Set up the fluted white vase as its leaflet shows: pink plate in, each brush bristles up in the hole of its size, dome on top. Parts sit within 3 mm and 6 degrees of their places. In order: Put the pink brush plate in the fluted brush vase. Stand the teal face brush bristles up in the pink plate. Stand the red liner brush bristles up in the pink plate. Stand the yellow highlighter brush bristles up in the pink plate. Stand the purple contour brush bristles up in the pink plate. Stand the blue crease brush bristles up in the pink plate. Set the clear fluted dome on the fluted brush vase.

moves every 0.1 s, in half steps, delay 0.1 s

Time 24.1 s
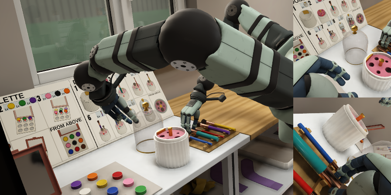C516 R530609499488599492426486435014t512526604i520553605m506553605r492534552e585505521 L482566432559580510543479412022t513478605i520443605m505443605r491466556e516510356

Ri498488496r500500498
hold
R501496498r500501498
R501482498
R501464498501498504500
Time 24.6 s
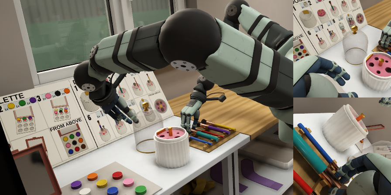C516 R529609499488599492426486435014t512526604i520553605m505553605r492534549e585504520 L482566432559580510543479412022t513478605i520443605m505443605r491466556e516510356

R500448494500484521500r500501498
R496438484501470540500
R489430474501460552500
R483428459501456559500
R480428448500454561500
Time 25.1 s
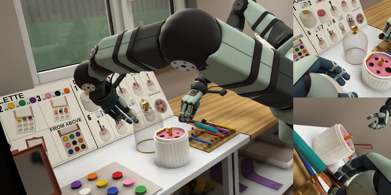C516 R527594495462592487449468420014t512526604i520553605m505553605r492536547e594502524 L482565432559580510543479412022t513478605i520443605m505443605r491466556e516510356

R479428444500454561500
R479428439500454561500
R477430437500454561500
R478434435500454561500
R478438435500456561500
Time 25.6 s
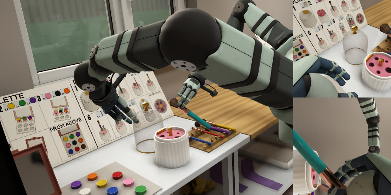C516 R519575478430561464508456410014t512526604i520553605m505553605r492536547e591507527 L482566432559580510543479412022t513478605i520443605m505443605r491466556e516510356

R482444436500456561500
R483448438500454561500
R487458446501456559500e454548499
R490466451501456559500e460560507
R495482463502458557500e464566508
